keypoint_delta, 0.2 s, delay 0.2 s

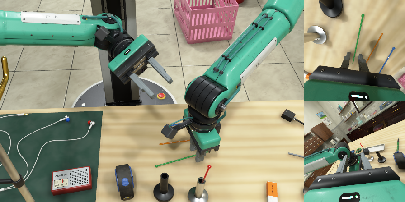R 15 495 510, 62 15 -77, -74 45 -50, 40. L 116 696 469, 0 100 0, -32 0 95, 26. Camera 711, 0 73 68, 100 0 0

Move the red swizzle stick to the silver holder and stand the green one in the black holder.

R500500500 L500506499508500476492500526
